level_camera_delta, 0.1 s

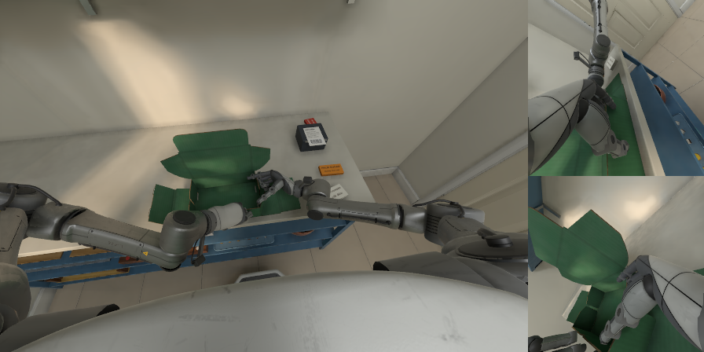R -35 595 350, -93 9 -35, -33 16 93, 69, tips 9 -10 133, 16 104 136, 6 47 80, -11 44 72. L -96 612 236, -5 92 38, -94 9 -33, 46, tips 12 -8 133, 16 -94 135, 7 -47 81, -11 -43 72. Base. Head -8 56. Camera 1478, 0 83 56, 100 0 0

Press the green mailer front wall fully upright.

R503513500503498502504t500501500i492507496m500500499r500500500 L500501501500500500501t500500500i500499500m501500500r500500500 B500500500 E500499
